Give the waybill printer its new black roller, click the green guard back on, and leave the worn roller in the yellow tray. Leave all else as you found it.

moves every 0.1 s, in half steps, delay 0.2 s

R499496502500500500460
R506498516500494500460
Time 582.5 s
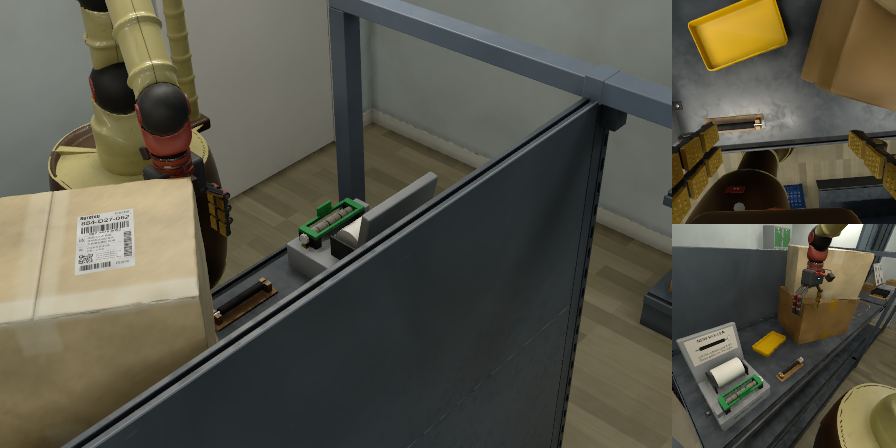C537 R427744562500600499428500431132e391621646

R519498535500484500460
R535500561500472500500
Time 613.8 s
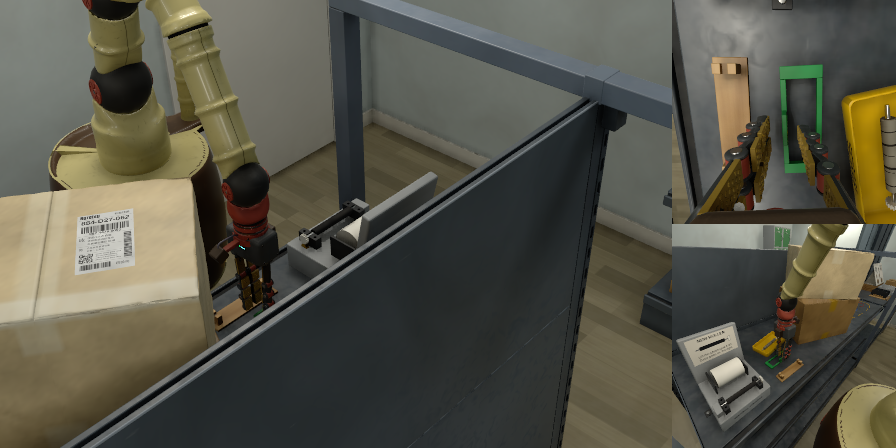C537 R452796585500600500576500435031e415641631

hold
hold
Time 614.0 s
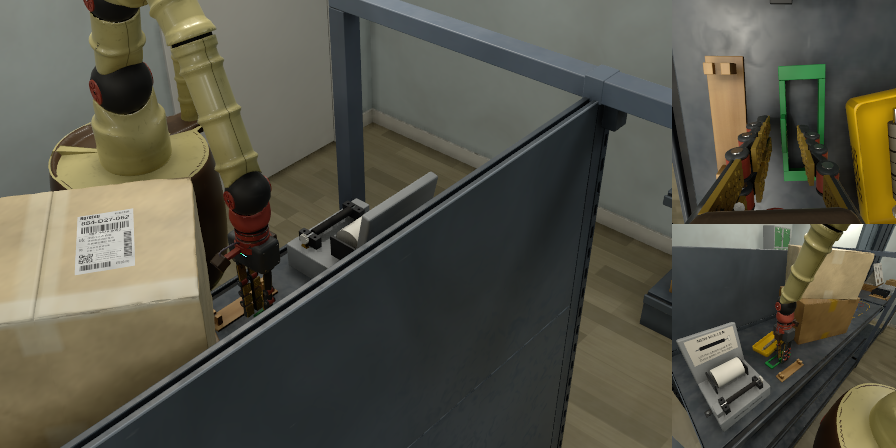C537 R452800585499600500576501435028e416643629

hold
hold
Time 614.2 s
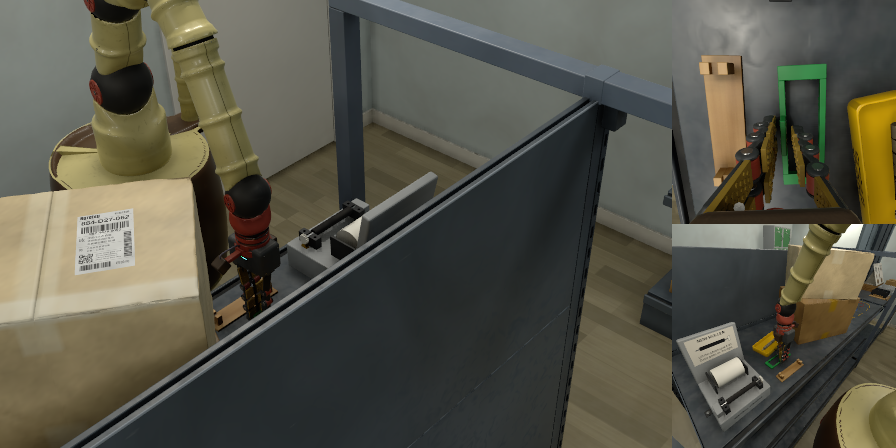C537 R452801585500600500576500435012e416643629

hold
hold
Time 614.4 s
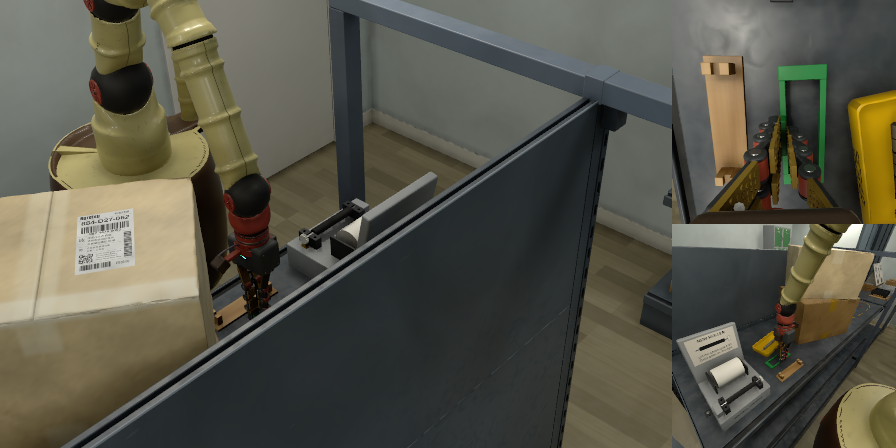C537 R452801585500600500576500435005e416643629

R497492501
R497476505
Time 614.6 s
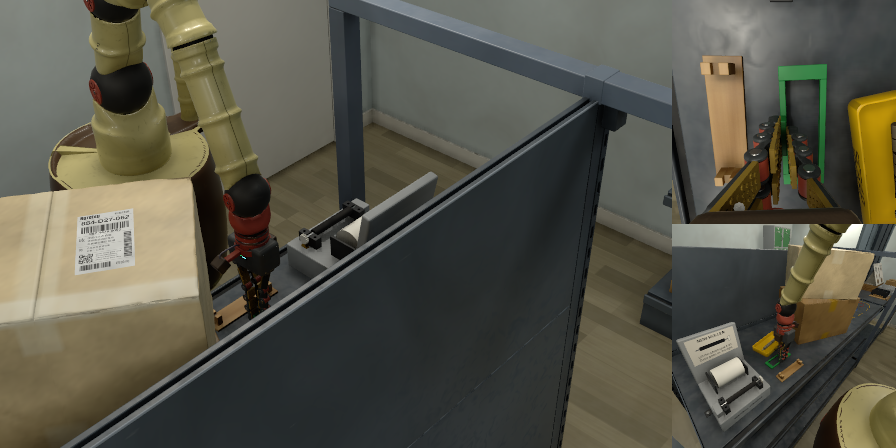C537 R452801585500600500576500435005e416643629

R498454514
R500434538
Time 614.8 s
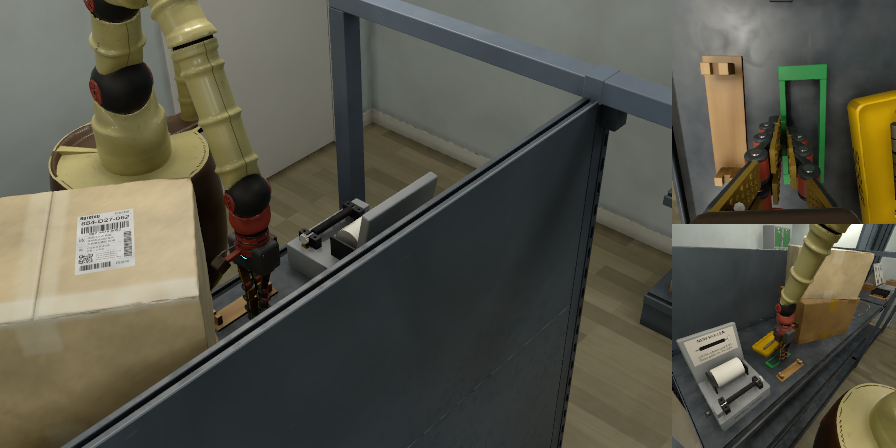C537 R452800585500600500576500435005e416643629

R501424558
R504424575
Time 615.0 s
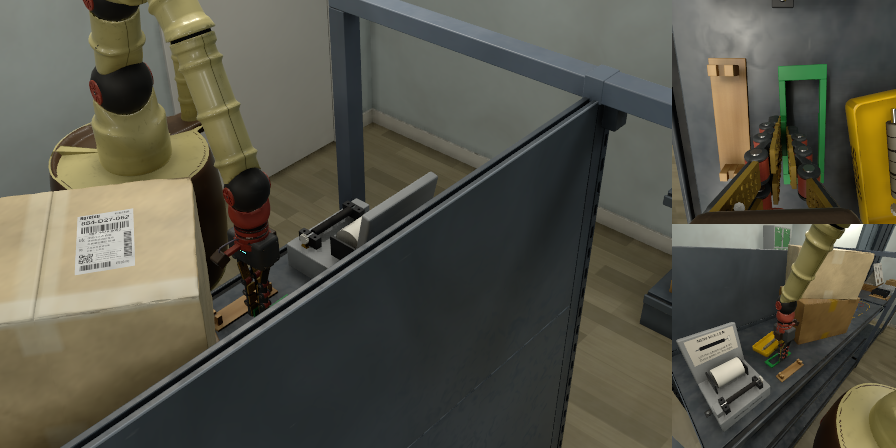C537 R452796586500600500576500435005e414640632

R507430583502502501500
R514438586
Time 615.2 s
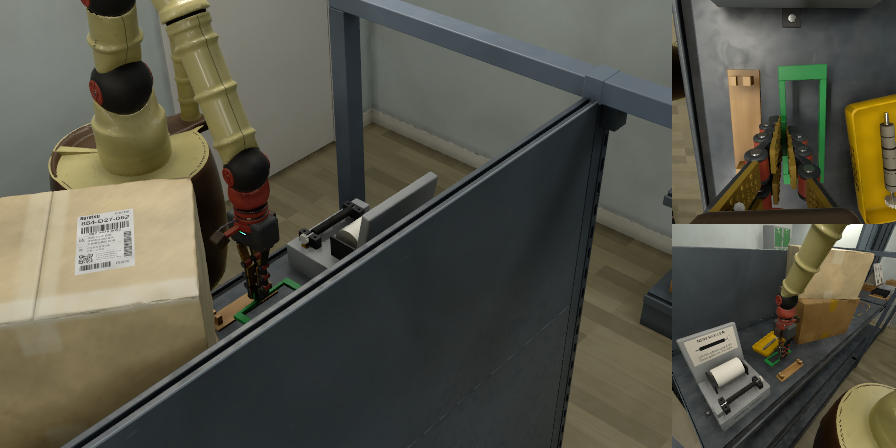C537 R453788592500600499576499435005e411635639

R522444588503502499500
R531454588503502499500
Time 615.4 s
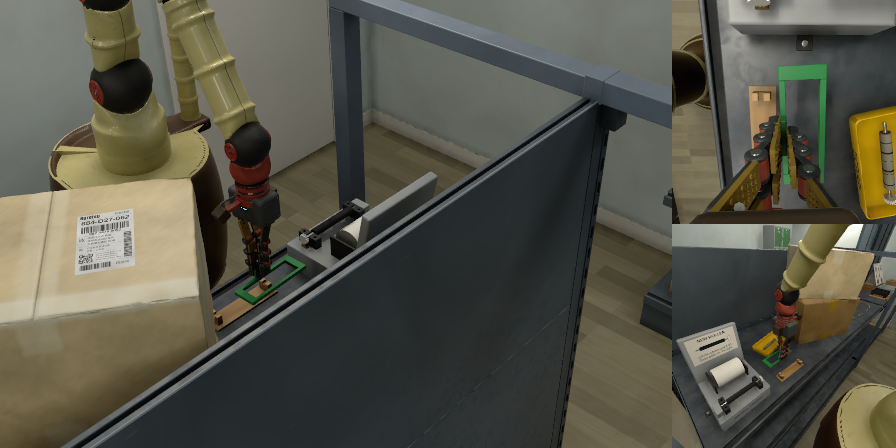C537 R454779603500600499575499434005e406628651

R539462590
R552470587504504500500
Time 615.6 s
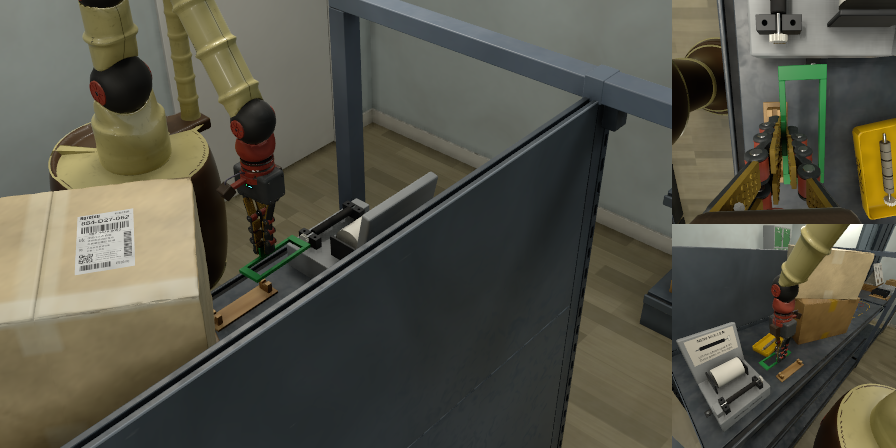C537 R456775610500600499575499434005e405626655

R562480585
R565496582503502499500
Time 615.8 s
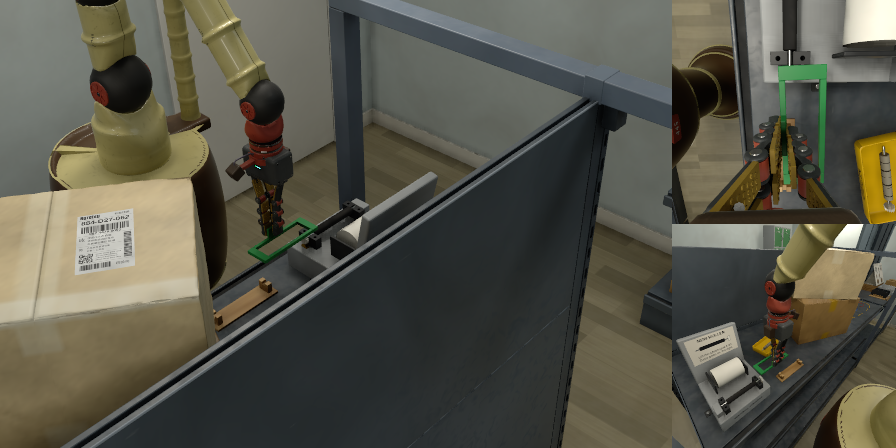C537 R462770621500600499574499433005e403624662

R566510580
R559520572503502499500
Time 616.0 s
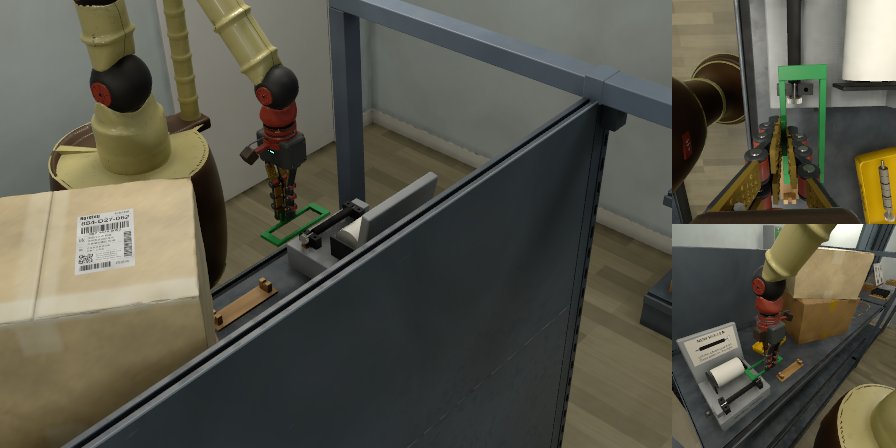C537 R467769628500600499573500432005e405623664

R546526562
R529530542
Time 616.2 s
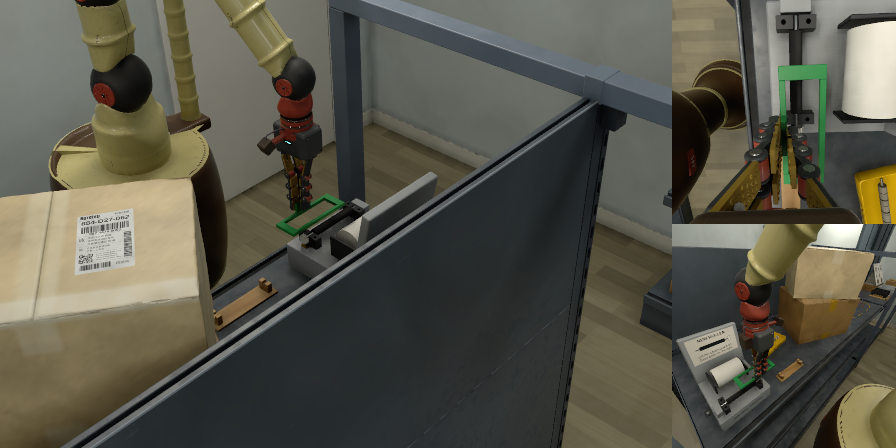C537 R474770637500600499573500432005e409624666

R515528525
R505516509
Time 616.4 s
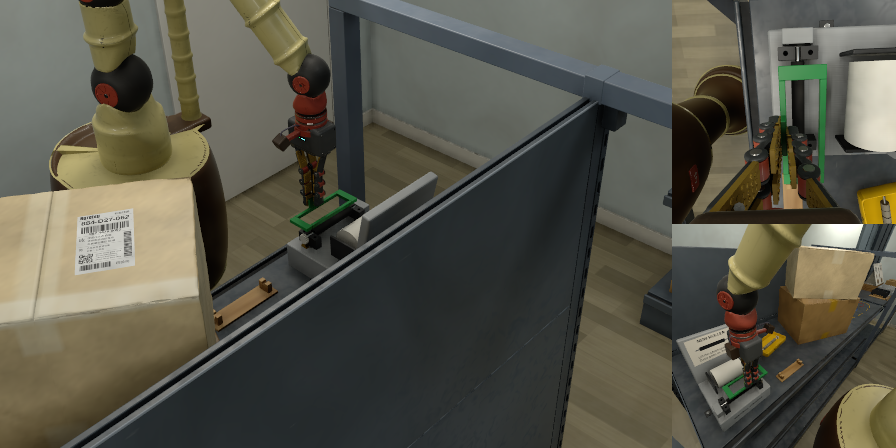C537 R480773643499600500573500431005e413626667

hold
hold
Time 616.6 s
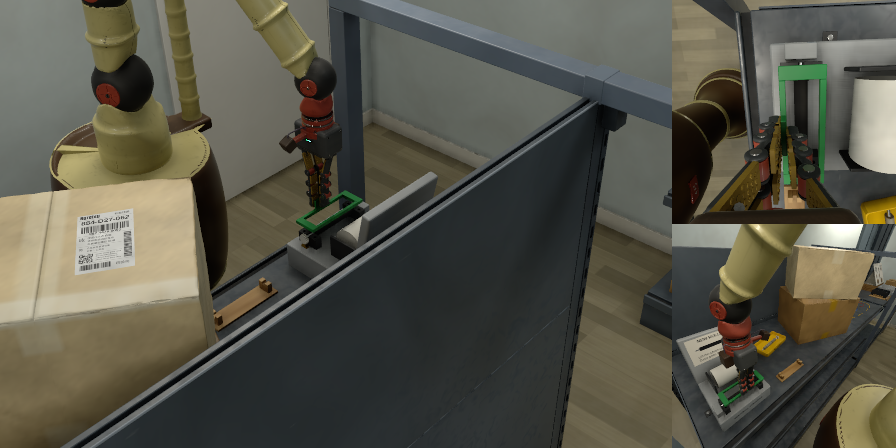C537 R482776646500600500573501431005e416628667

hold
hold
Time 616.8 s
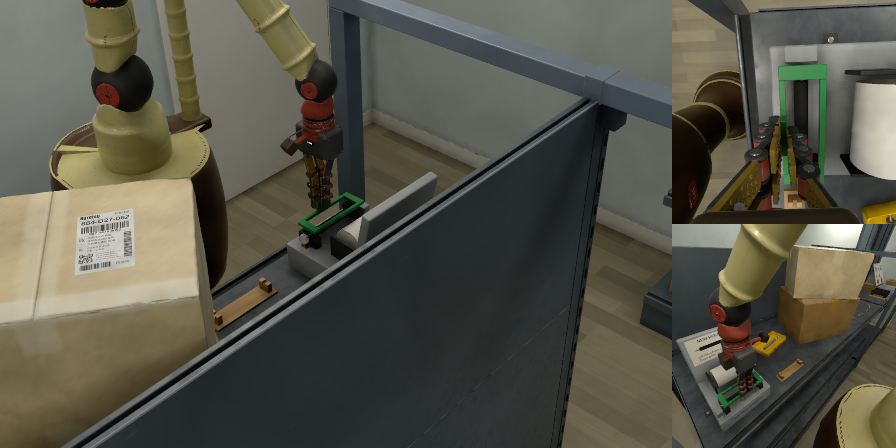C537 R482777646500600501573500431005e417628666

hold
R497500501
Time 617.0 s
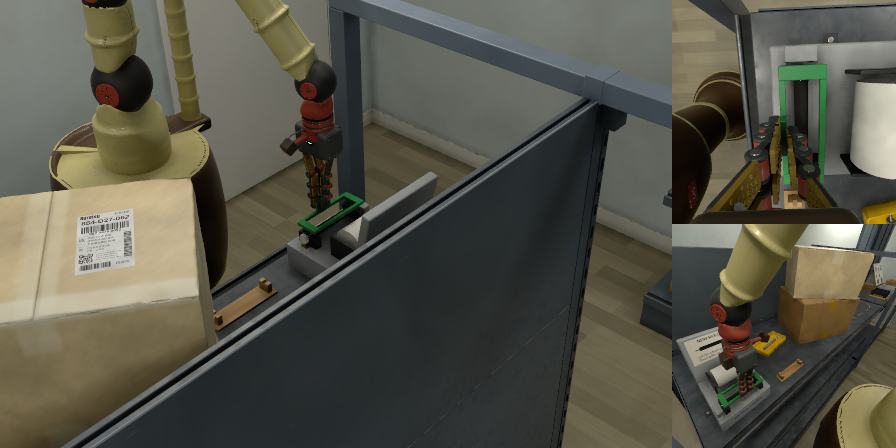C537 R482777646500600501573500431005e417628666

R497504501
R496506500
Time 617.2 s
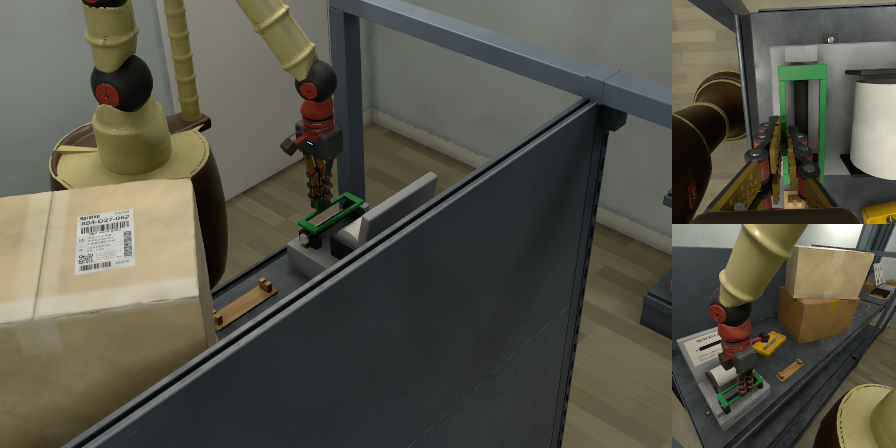C537 R482777646500600501573500431005e417628666

R496506500
R496506500
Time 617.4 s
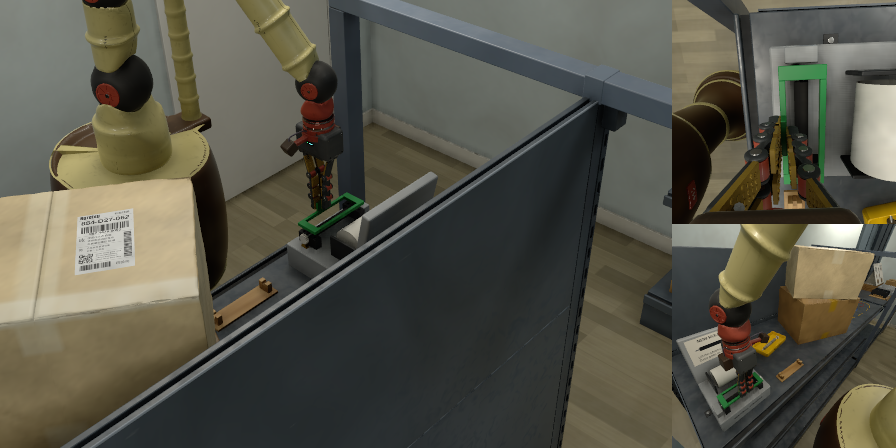C537 R483778646500600501573500431005e418628666

R497506501
R497506501
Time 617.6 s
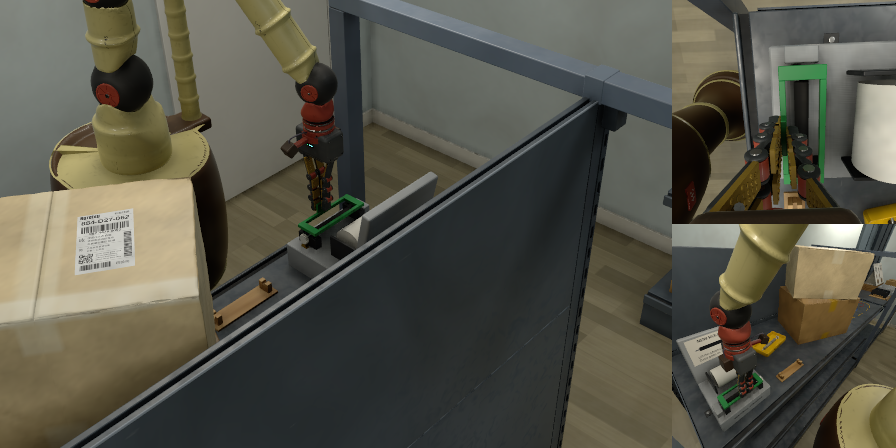C537 R482779646500600501573500431005e419629666

R496508500
R496506500
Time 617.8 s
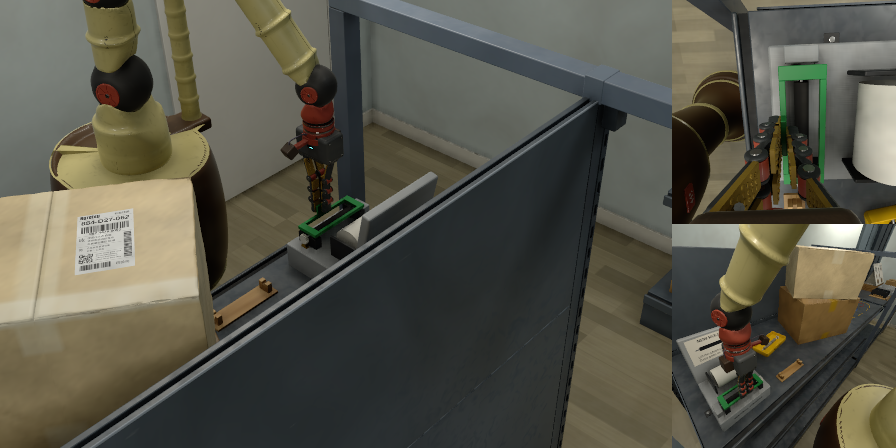C537 R483780646500600501573500431005e419629666

hold
hold
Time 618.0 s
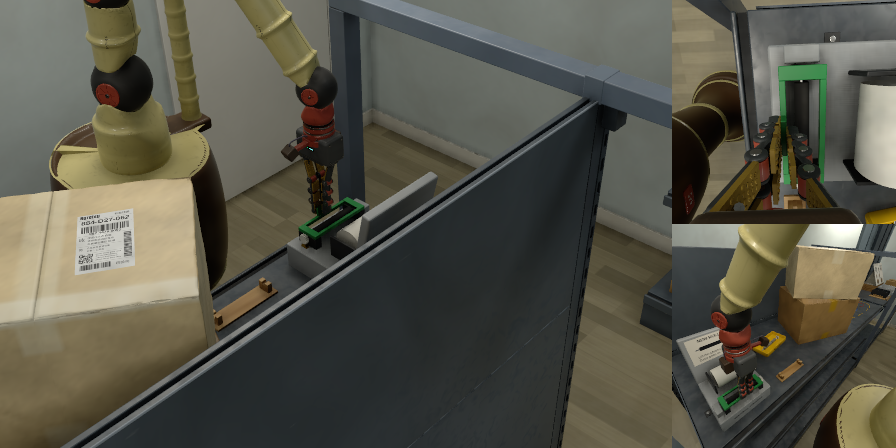C537 R483781646500600500573500431005e420630666

R497496501500500500500
hold
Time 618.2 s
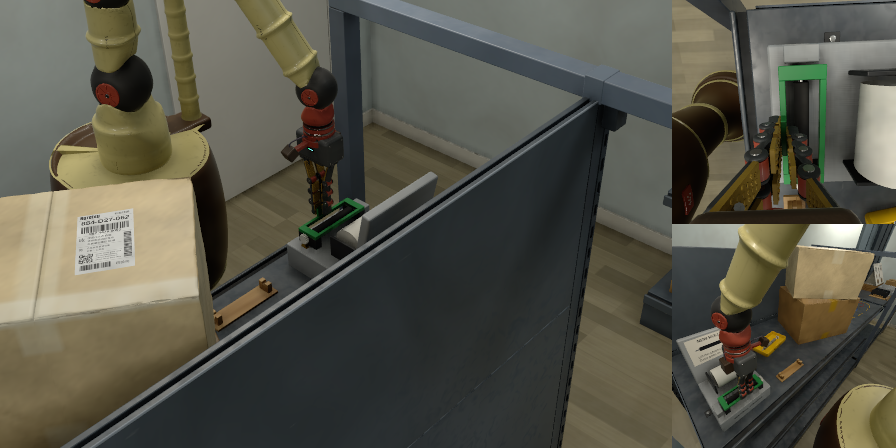C537 R483781646500600500573500431005e420630666

hold
hold
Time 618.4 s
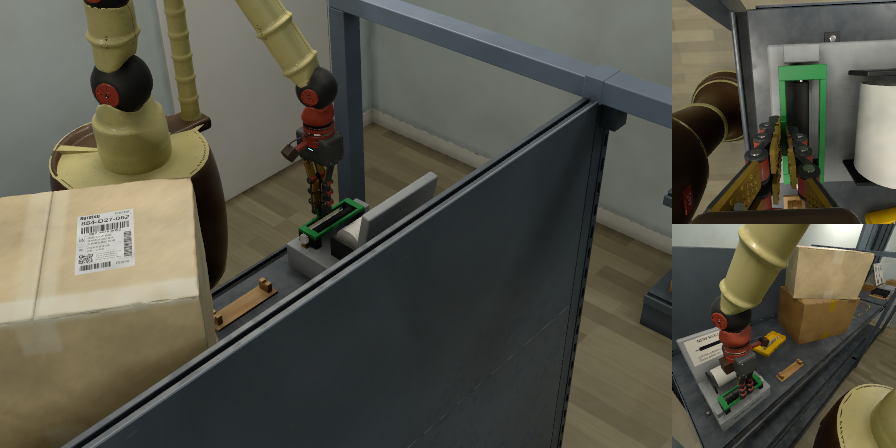C537 R483781646500600500573500431005e420630666

R496496500500500500516
hold
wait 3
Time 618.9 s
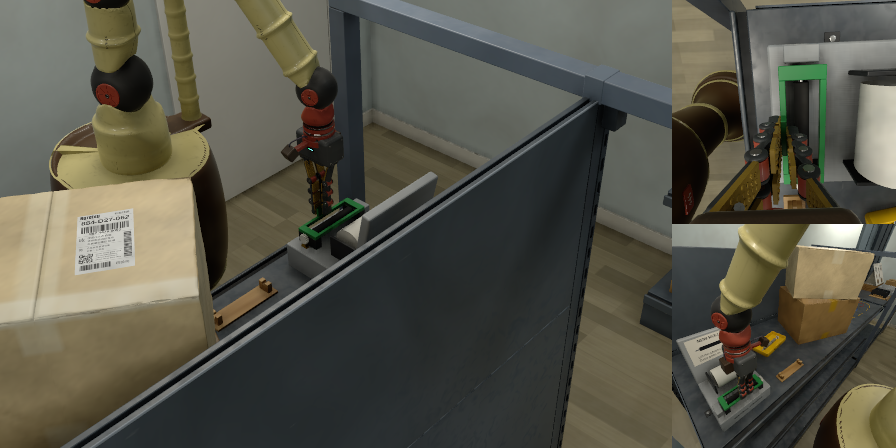C537 R483781646500600500573500431005e420630666

hold
R498498499
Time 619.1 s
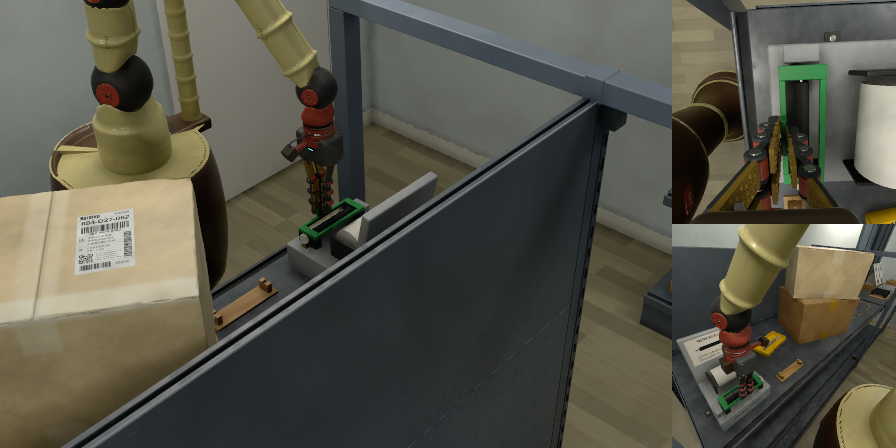C537 R482781646500600500573500431012e419630666

hold
R497490501500500500511
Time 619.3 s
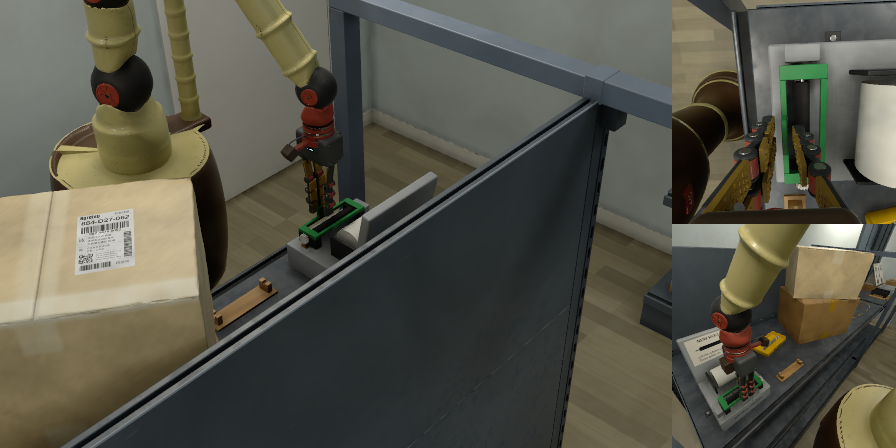C537 R482781646500600500573500431022e419630666

R496472500
R495454502
